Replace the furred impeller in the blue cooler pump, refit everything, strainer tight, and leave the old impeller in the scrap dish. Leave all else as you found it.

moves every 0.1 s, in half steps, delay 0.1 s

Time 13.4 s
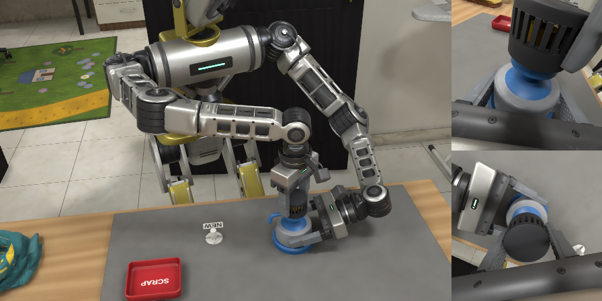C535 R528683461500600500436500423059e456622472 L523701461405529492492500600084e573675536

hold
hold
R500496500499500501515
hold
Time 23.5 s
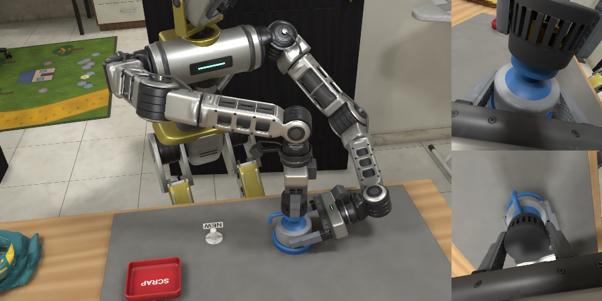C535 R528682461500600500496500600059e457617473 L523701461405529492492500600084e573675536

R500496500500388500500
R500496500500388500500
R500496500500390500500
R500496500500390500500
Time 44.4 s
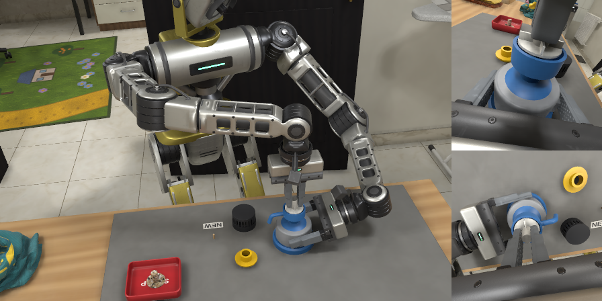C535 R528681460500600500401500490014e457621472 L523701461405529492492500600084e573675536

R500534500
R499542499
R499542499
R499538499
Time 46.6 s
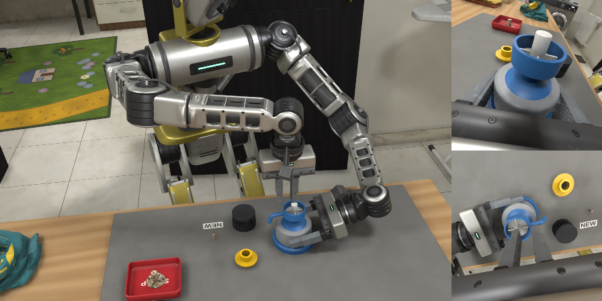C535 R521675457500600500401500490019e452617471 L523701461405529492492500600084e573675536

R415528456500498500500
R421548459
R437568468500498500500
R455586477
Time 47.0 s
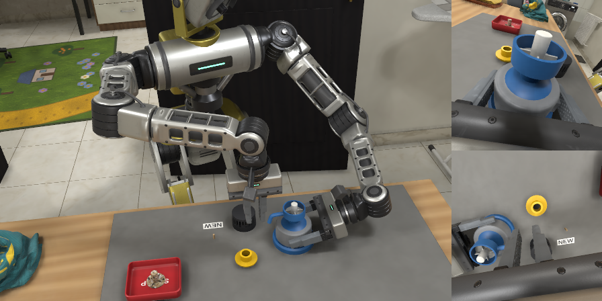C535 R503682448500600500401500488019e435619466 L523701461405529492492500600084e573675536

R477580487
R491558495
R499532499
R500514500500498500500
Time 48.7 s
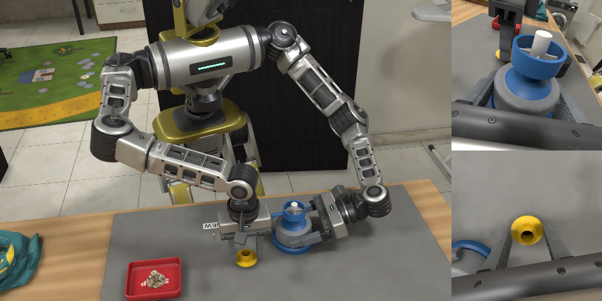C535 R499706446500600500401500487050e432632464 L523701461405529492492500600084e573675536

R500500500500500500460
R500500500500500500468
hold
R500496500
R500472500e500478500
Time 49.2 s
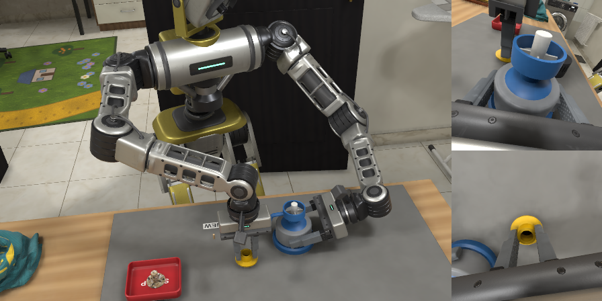C535 R499706446500600500401500487026e432632464 L523701461405529492492500600084e573675536

R500444500
R504422501500498500500
R511414505501494501500
R523412511501490501500
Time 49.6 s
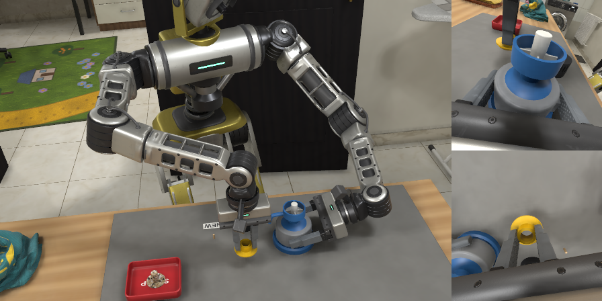C535 R499696446501600500401501486026e431626464 L523701461405529492492500600084e573675536

R535416519500490500500
R548428525500490500500
R561440532500490500500
R571454536500490500500
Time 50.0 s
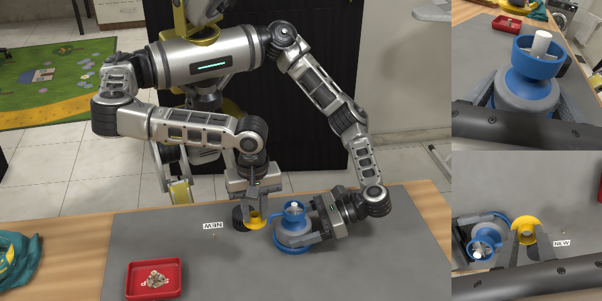C535 R506678450500600500402500479026e436618466 L523701461405529492492500600084e573675536

R575466540500490500500
R578484540500492500500
R573502539500492500500
R548518525
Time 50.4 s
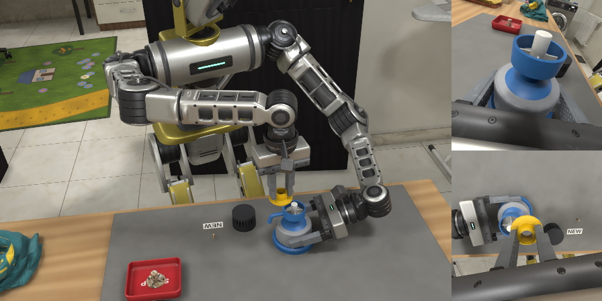C535 R522670458500600500404500472026e451615471 L523701461405529492492500600084e573675536

R516524509
R500518500
hold
hold
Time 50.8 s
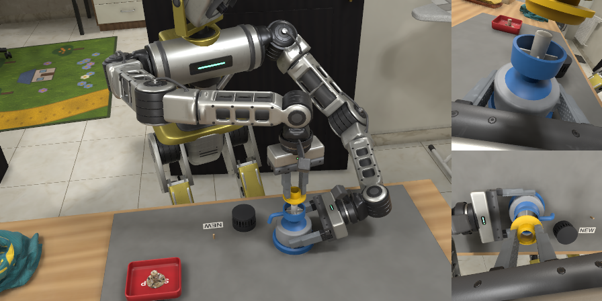C535 R528674461500600500405500470026e456618473 L523701461405529492492500600084e573675536

hold
R500512497
R498524496
R500530497
R500528500
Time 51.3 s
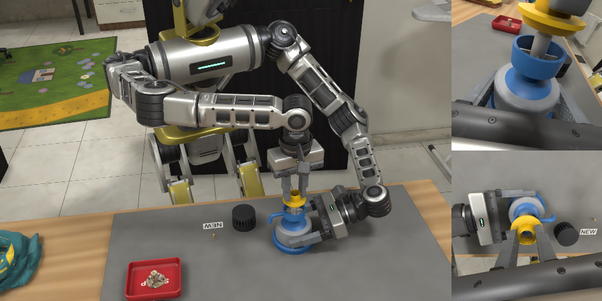C535 R528676461500600500405500470026e456619472 L523701461405529492492500600084e573675536

R500524500
R500520500
R501512499
hold
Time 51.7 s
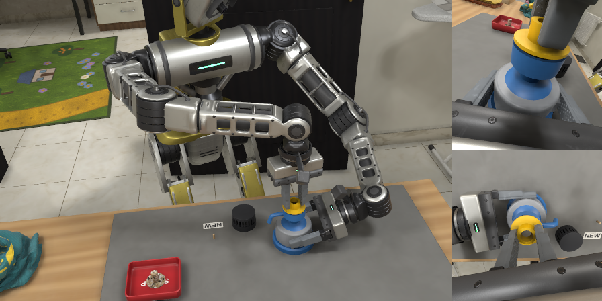C535 R528682461500600500405500470026e456621472 L523701461405529492492500600084e573675536

hold
R500502500500500500540
R500502500500500500540
R500502500500500500540
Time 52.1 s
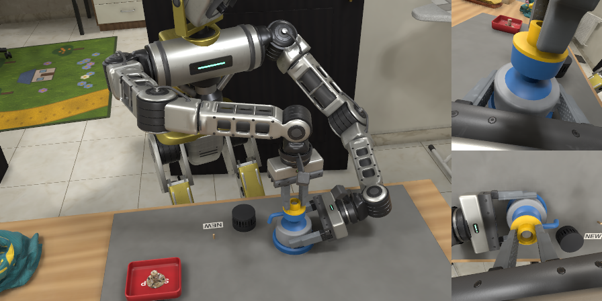C535 R528682461500600500405500470044e457622472 L523701461405529492492500600084e573675536

R500502500500500500519
hold
hold
R500486497
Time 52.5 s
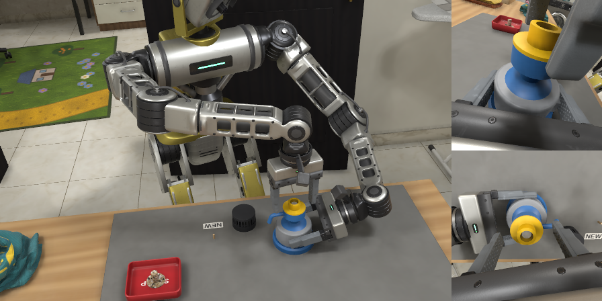C535 R528682461500600500405500470078e457622472 L523701461405529492492500600084e573675536

R500460497
R483448509500496500500e482460499
R451458526500488500500e446462485
R423480538500484500500
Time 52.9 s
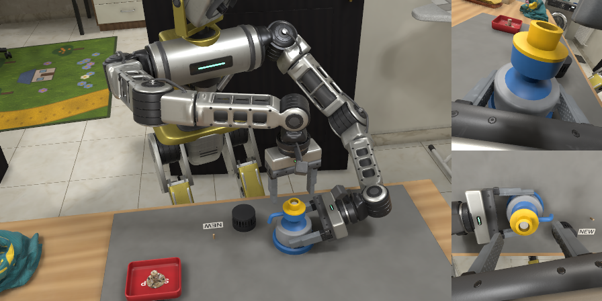C535 R525675462500600500405500468078e455618472 L523701461405529492492500600084e573675536

R414500543500482500500
R415522544500482500500
R421540541501482501500
R432560535501482501500
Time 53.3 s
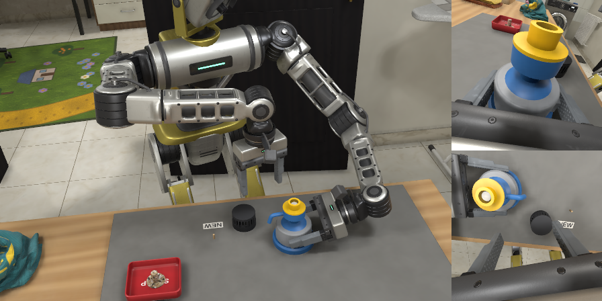C535 R507676471501600499410500456078e437614467 L523701461405529492492500600084e573675536

R451576526501484501500
R469576515501488501500
R489558506
R499532501500498500500
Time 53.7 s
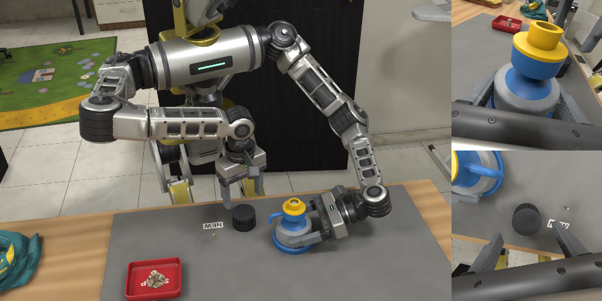C535 R498690476500600500415500447078e428621465 L523701461405529492492500600084e573675536

R500514500
hold
hold
hold
R503522500
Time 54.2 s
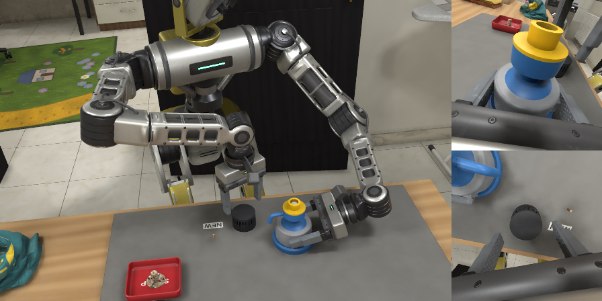C535 R498693476500600500415500447078e428623465 L523701461405529492492500600084e573675536

R503546500
R501558501e514522500
R500552500e511522500
R500538500e506516500
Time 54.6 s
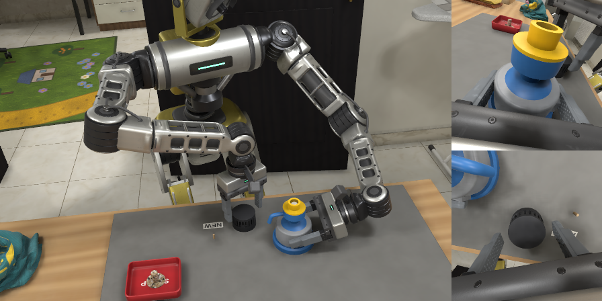C535 R498701476500600500415500447078e430627464 L523701461405529492492500600084e573675536

R500524500e503512500
hold
hold
R500500500
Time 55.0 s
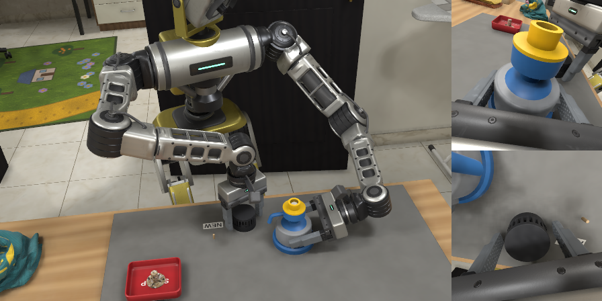C535 R499707476500600500415500447078e431629464 L523701461405529492492500600084e573675536

hold
R500500500500500500460
R500500500500500500460
R500500500500500500460
R500500500500500500490
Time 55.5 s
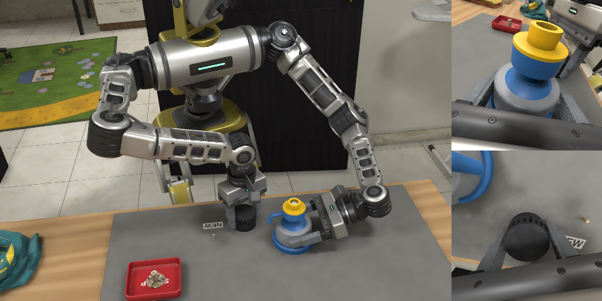C535 R498707476500600500415500447059e431629464 L523701461405529492492500600084e573675536

R500496500500500500490
R501472499500500500490
R501444499500498500500
R504422496500490500500
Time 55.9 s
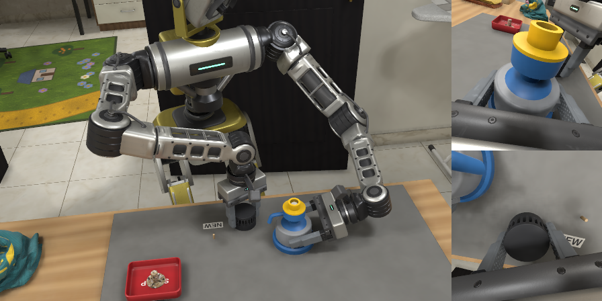C535 R499705476500600500415500447059e431628464 L523701461405529492492500600084e573675536

R511412494500484500500
R522410488501480501500
R535414483501478501500
R549424474500478500500
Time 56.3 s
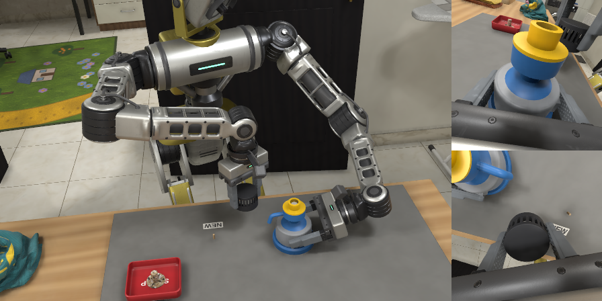C535 R501687475500600500421500438059e430620465 L523701461405529492492500600084e573675536

R560436468500480500500
R570452464500480500500
R578466461500480500500
R581484458499480499500
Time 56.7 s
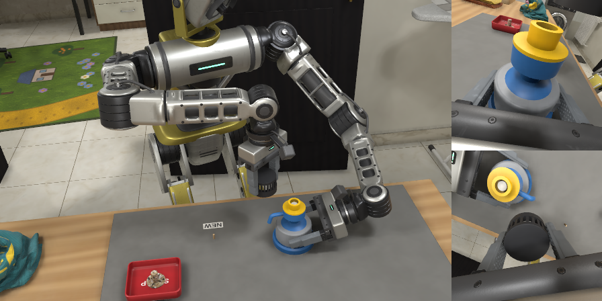C535 R513673468500600501432500427059e441615468 L523701461405529492492500600084e573675536

R575502461499480499500
R547518476
R518524489497496500500
R501518496
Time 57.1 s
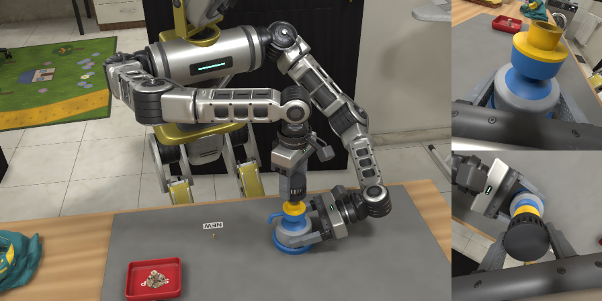C535 R528672461500600501442501419059e456618473 L523701461405529492492500600084e573675536

hold
hold
hold
R500514497
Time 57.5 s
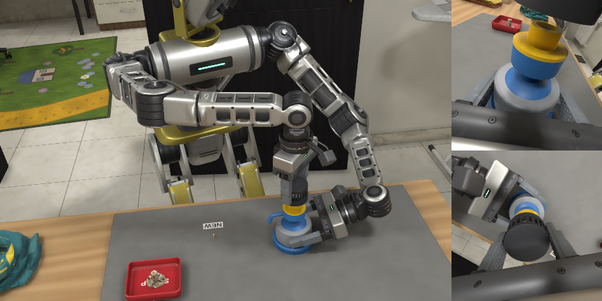C535 R528674461500600500442500419059e457619473 L523701461405529492492500600084e573675536

R500528497
R499534499
R500530500
R500526500
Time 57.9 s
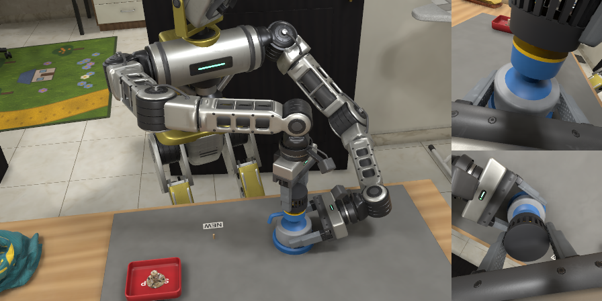C535 R527679461500600500442500419059e457621472 L523701461405529492492500600084e573675536

R500520500500508500500
R500512500500544500500
R500506500500586500500e501494501
R500506500500608500500
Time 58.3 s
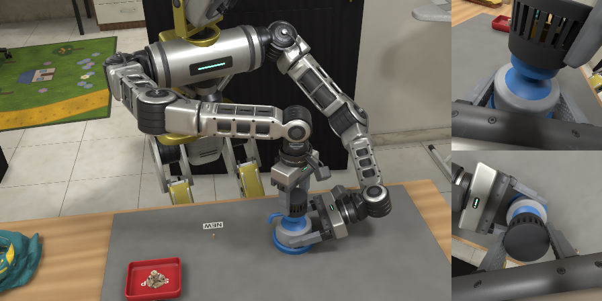C535 R528682461500600500426500433059e457623472 L523701461405529492492500600084e573675536

R500506500500614500500
R500506500500614500500
R500506500500612500500
R500506500500612500500e500488503
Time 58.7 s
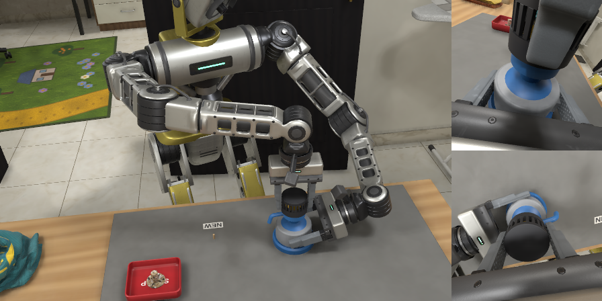C535 R528682461500600500400500508059e457621472 L523701461405529492492500600084e573675536

R500506500499614499500
R500506500499614499500
R500506500500614500500
R500506500499614499500
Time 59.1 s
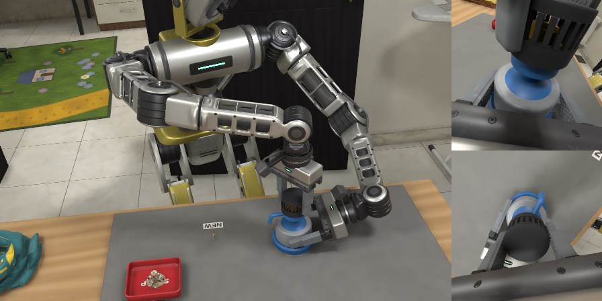C535 R528682461500600500438500578059e457619473 L523701461405529492492500600084e573675536

R500506500499614499500
R500506500500612500500
R500506500500612500500
R500506500500614500500e503484506
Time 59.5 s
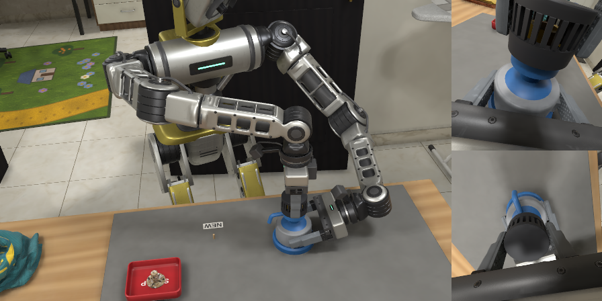C535 R528683461500600500515500599059e457617473 L523701461405529492492500600084e573675536

R500506500500614500500
R500506500499614501500
R500506500500614500500
R500506500500614500500
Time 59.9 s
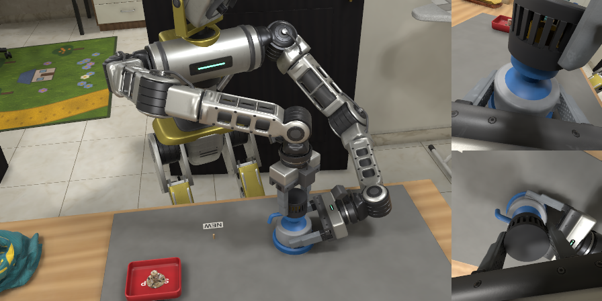C535 R528683461500600500583500556059e458614474 L523701461405529492492500600084e573675536

R500506500500612500500
R500506500500612500500
R500506500500614500500
R500506500500614500500
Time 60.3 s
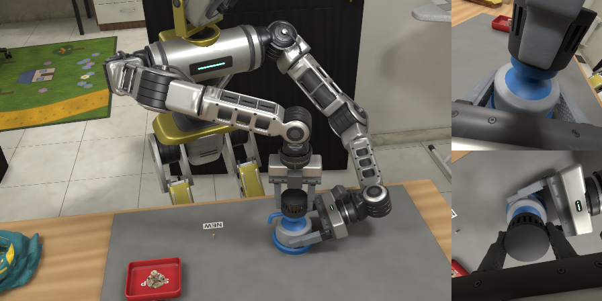C535 R528683461500600500598500478059e459612475 L523701461405529492492500600084e573675536

R500506500500614500500e509482511
R500506500500614500500
R500506500500606500500
R500504500500568500500
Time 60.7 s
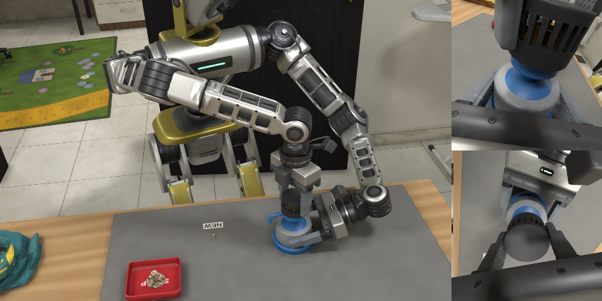C535 R528683461500600500551500414059e460608477 L523701461405529492492500600084e573675536

hold
hold
hold
R500504500500500500515
hold
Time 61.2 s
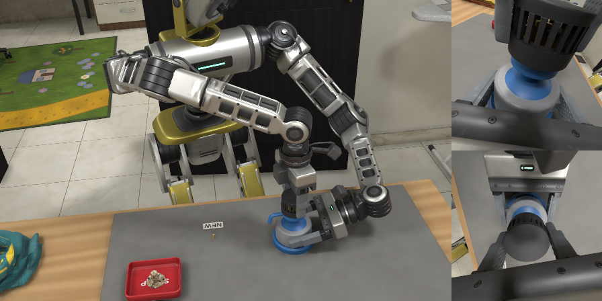C535 R528683461500600500533500406059e461607478 L523701461405529492492500600084e573675536

hold
hold
R501500499500478500500
R501500499500436500500
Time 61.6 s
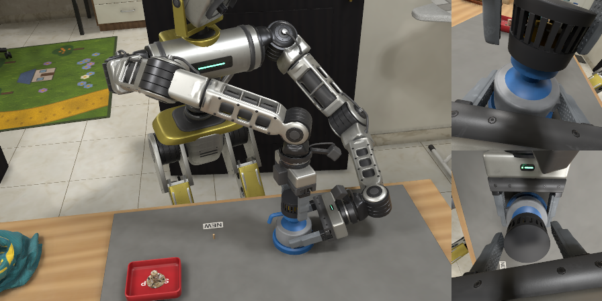C535 R528683461500600500533500406074e461607478 L523701461405529492492500600084e573675536

R500500500500406500500
R500500500500398500500
R499500499500396500500
R499500499500396500500
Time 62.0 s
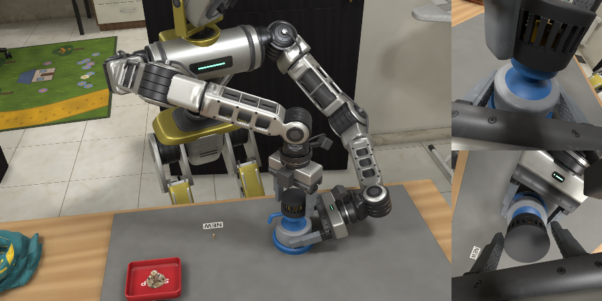C535 R528683461500600500579500439074e460610477 L523701461405529492492500600084e573675536

R500500500500394500500
R501500501500394500500
R500500500500396500500
R500502500500396500500
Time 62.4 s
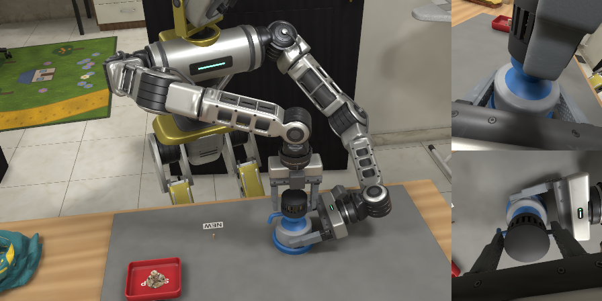C535 R528683461500600500599500512074e458613475 L523701461405529492492500600084e573675536

R501500499500396500500
R500500500500396500500
R499500499500394500500e499502499
R500500500500394500500
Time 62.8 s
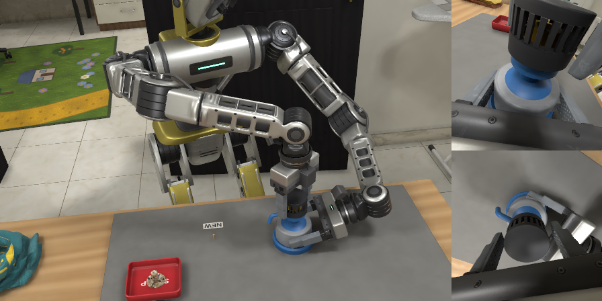C535 R528683461500600500564500577074e458616474 L523701461405529492492500600084e573675536

R501500499500396500500
R501500499500396500500
R499500499500396500500
R500500500500394500500
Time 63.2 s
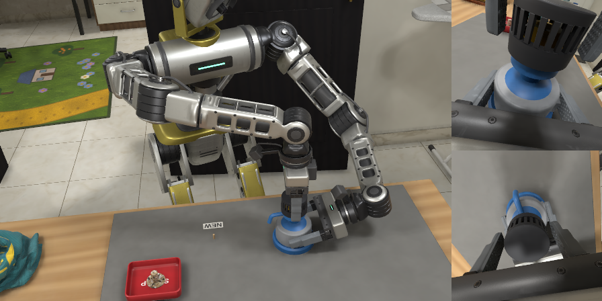C535 R528683461500600500492500600074e457617473 L523701461405529492492500600084e573675536

R500500500500394500500
R500500500500396500500
R500500500500418500500
R500500500500458500500
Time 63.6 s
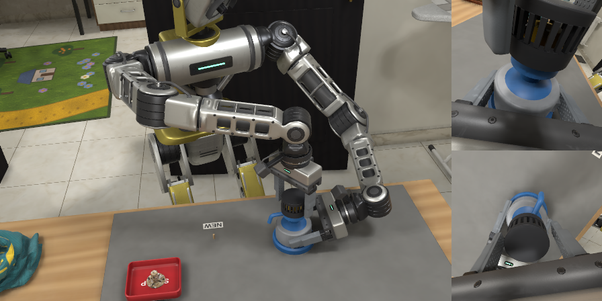C535 R527683461500600500425500566074e457620472 L523701461405529492492500600084e573675536

hold
hold
R500502500500502500460
R501502499500500500460
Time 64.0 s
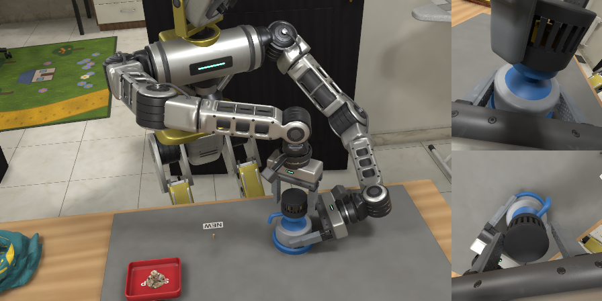C535 R527683461500600500414500551074e456620472 L523701461405529492492500600084e573675536

R501500499500500500460
R500500500500500500490
R500500500500508500490
R500500500500544500490
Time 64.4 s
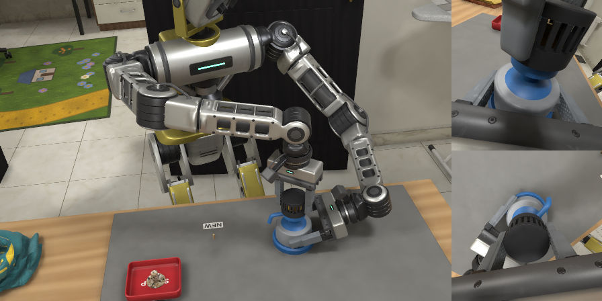C535 R528683461500600500414500552059e457620472 L523701461405529492492500600084e573675536

R500500500500582500500
R500500500500600500500
R500500500500604500500
R500500500500606500500e504486504
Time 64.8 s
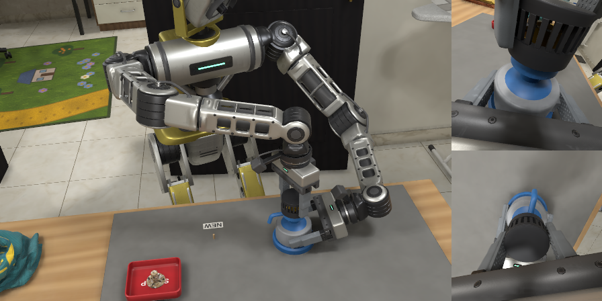C535 R528683461500600500457500590059e457619473 L523701461405529492492500600084e573675536

R500500500500606500500
R500500500500604500500
R500500500500604500500
R501502499500606500500
